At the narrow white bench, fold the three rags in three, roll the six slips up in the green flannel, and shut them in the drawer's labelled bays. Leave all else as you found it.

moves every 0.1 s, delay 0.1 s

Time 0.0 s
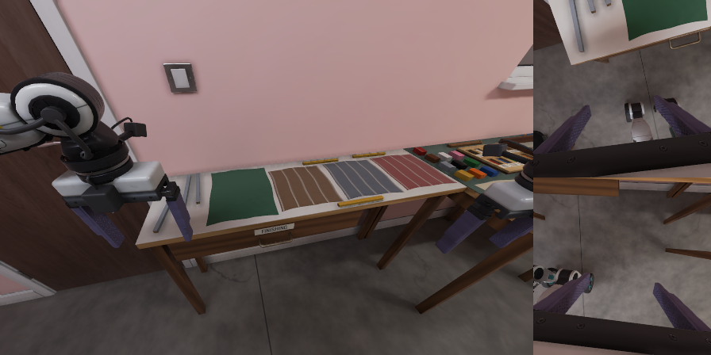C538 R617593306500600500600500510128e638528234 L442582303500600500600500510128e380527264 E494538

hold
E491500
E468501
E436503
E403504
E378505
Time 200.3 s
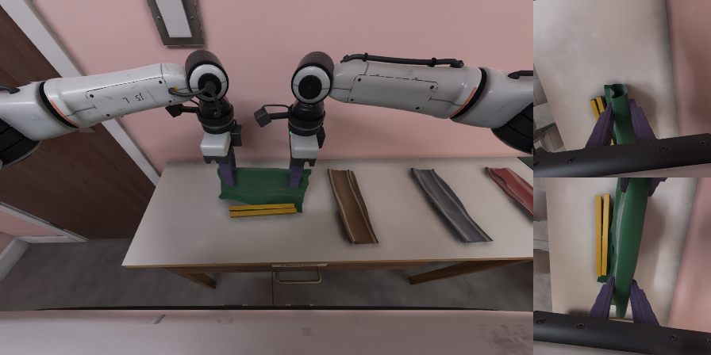C552 R519600326500600499503501600030e589531298 L476600328500600499503501600029e408536297 E500552

R499509513501499500500 L499510511500499500500
R500511511501498500500 L499511510500498500500
R500512510 L500512509
R500512510 L500511508
R500512509500499500500 L500512507501499500500
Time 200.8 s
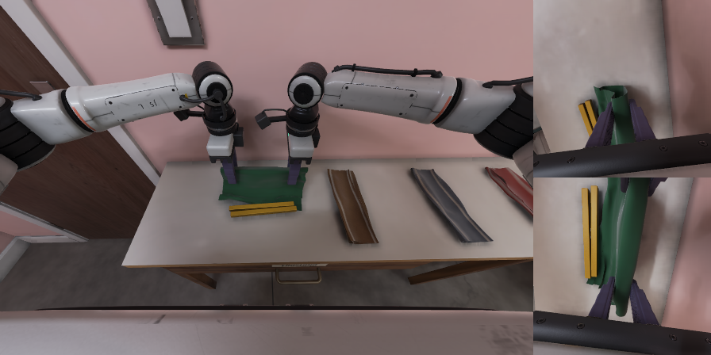C552 R519606333500600500501500600030e586534299 L476606333500600499501501600029e410538298 E500552

R500513507 L500513506
R500513506501499500500 L500513505500499500500
R500512506 L500512504
R500511505500499500500 L500511503500499500500
R500510503 L500510502500499500500
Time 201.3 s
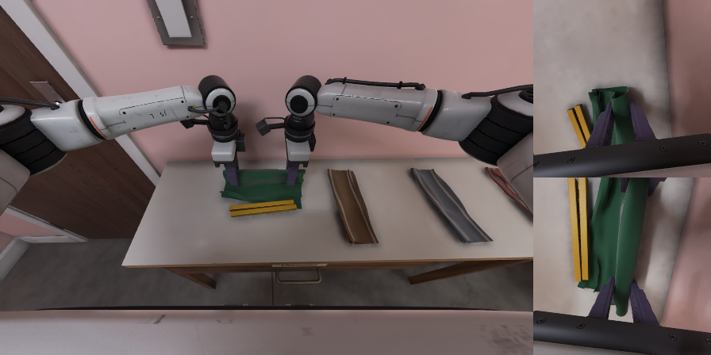C552 R519613336500600500499500600030e584538300 L476613336500600500499500600029e411542298 E500552

R500510502500499500497 L500510501500499500500
R500509502501499500497 L500509501500499500500
R500505501 L500505501
hold
L500500500
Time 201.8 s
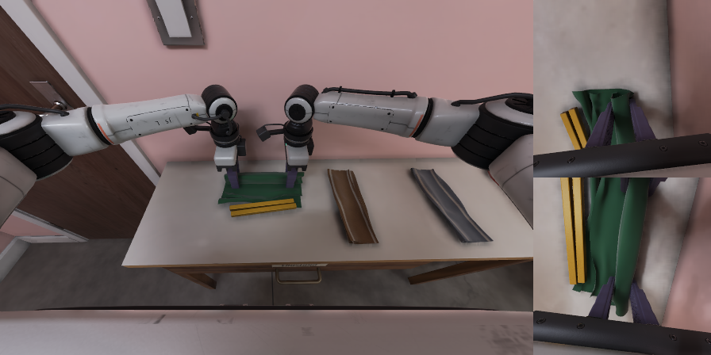C552 R519617337500600500499500600030e584540300 L476616336500600500498500600029e412543298 E500552

hold
hold
hold
hold
hold
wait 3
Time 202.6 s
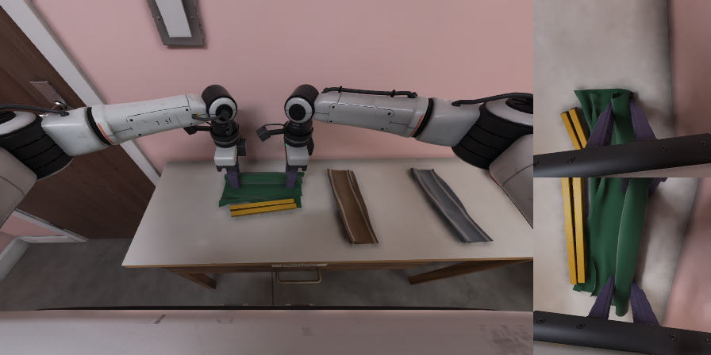C552 R519617337500600500499500600030e584540300 L476617336500600500499500600029e412543298 E500552

R500500500500500500497
hold
hold
hold
hold
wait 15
